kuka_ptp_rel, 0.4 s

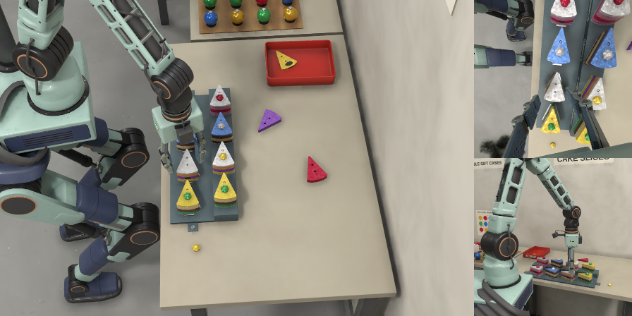R joints 30 13 -13 128 5 39 32, 297 -242 73, 1 0 -100, 98 20 0, 61. Torso joints 223. Base. Camera 248 -1153 1365, 11 56 -82, 98 -21 -2

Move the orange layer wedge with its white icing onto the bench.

PTP_REL {A1 0.37, A2 2.19, A3 0.32, A4 0.73, A5 0.99, A6 -2.85, A7 -0.88}
